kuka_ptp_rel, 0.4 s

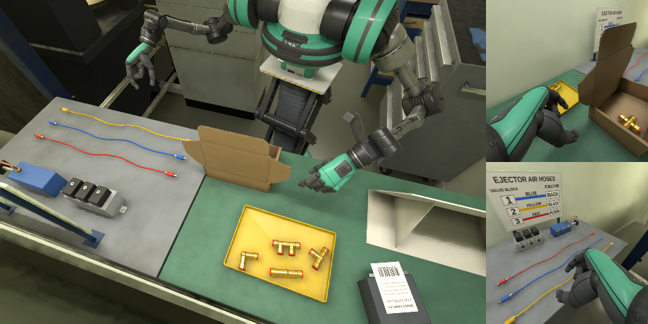R joints -17 41 40 127 53 -74 52, 419 -421 199, 37 44 -82, 77 -64 0, 25, tips 15 19 125, 15 74 126, 6 43 74, -10 41 66, -21 39 59. L joints -12 49 14 123 75 -59 16, 422 245 141, 4 -54 -84, -98 13 -12, 30, tips 15 -16 125, 15 -77 125, 7 -44 74, -10 -40 66, -22 -39 59. Torso joints 343. Base. Camera 817 303 783, -44 -33 -84, -55 83 -3

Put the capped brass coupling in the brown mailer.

R: PTP_REL {A1 -0.02, A2 -0.01, A3 0.02, A4 0.08, A5 -0.02, A6 -0.03, A7 0.04}
R: GRIP(24.3)
L: PTP_REL {A1 18.25, A2 -0.37, A3 -13.75, A4 -15.17, A5 -9.36, A6 0.04, A7 9.87}
L: GRIP(29.3)
